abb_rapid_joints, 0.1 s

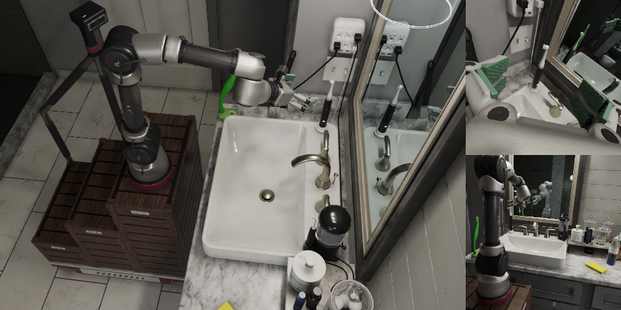R joints -2 -2 105 60 37 -72, 819 34 1258, 69 55 -47, 61 -79 -1, 112. Camera 729 -978 2226, -9 60 -80, 99 13 -1
MoveAbsJ [-2.2,-2.4,104.8,59.7,36.9,-72.1], vmax, fine, tool0;
g_MoveTo 112.0;

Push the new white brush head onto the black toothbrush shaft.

Stop;
